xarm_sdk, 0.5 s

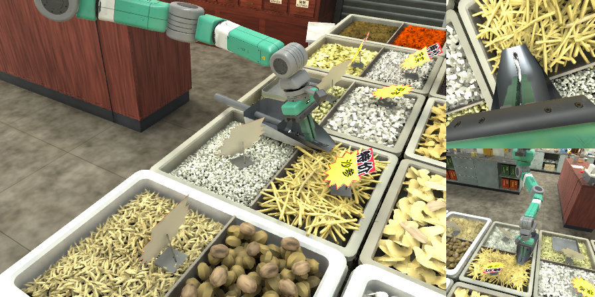R 725 169 7, 36 6 -93, -17 -98 -13, 5. Base. Camera 1013 -739 596, -44 70 -57, 85 53 0
arm.set_servo_cartesian([725.4, 169.3, 7.3, -172.1, -19.9, -12.3])
arm.set_gripper_position(42)
base.move(0.0, 0.0, 0.0)

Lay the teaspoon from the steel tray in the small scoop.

arm.set_servo_cartesian([725.8, 169.1, 7.4, -172.0, -19.8, -12.3])
arm.set_gripper_position(123)
base.move(-0.2, 0.0, 0.0)
